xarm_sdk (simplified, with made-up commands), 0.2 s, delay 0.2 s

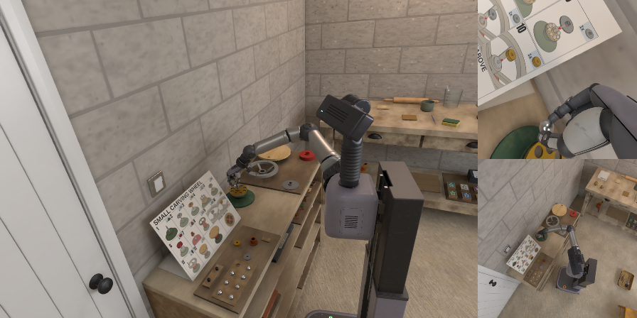R 564 -314 157, -1 0 -100, 99 12 -1, 6, tips 13 26 104, 13 52 106, 5 37 56, -8 35 49. Base. Camera 179 902 976, 24 -85 -47, -97 -22 -11
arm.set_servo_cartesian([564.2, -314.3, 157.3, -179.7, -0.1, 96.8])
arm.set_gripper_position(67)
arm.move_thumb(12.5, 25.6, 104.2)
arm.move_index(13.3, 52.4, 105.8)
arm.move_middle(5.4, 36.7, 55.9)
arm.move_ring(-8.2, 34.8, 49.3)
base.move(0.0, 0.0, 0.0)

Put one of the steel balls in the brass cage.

arm.set_servo_cartesian([586.9, -417.3, 164.2, -180.0, 0.4, 99.1])
arm.set_gripper_position(0)
arm.move_thumb(13.7, 31.7, 103.2)
arm.move_index(14.0, 46.7, 103.7)
arm.move_middle(5.4, 37.7, 54.9)
arm.move_ring(-8.1, 34.9, 49.2)
base.move(0.0, -0.1, 0.0)
